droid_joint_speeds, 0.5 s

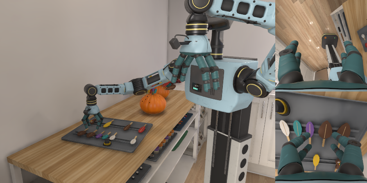R joints 41 48 -25 63 53 -95 40, 519 -480 71, 0 1 -100, 70 -71 -1, 54, tips 19 -35 131, 19 35 131, -19 35 131, -19 -35 131. L joints 151 40 -127 86 -48 102 -54, 449 238 457, 0 0 -100, 0 -100 0, 112, tips 19 66 131, 19 -66 131, -19 -66 131, -19 66 131. Torso joints 761. Base. Camera 907 668 587, -51 -82 -25, -85 53 -1

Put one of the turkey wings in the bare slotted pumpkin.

[0.01, -0.01, 0.01, -0.05, -0.02, 0.01, 0.04, 0.51, 0.000, 0.000, 0.000, 0.000, 0.000, 0.000, 0.000, 0.000, 0.000, 0.000, 0.000, 0.000, 0.00, 0.00, 0.00, 0.00, 0.00, 0.00, 0.00, 0.00, 0.000, 0.000, 0.000, 0.000, 0.000, 0.000, 0.000, 0.000, 0.000, 0.000, 0.000, 0.000, 0.000, 0.000, 0.000, 0.000]
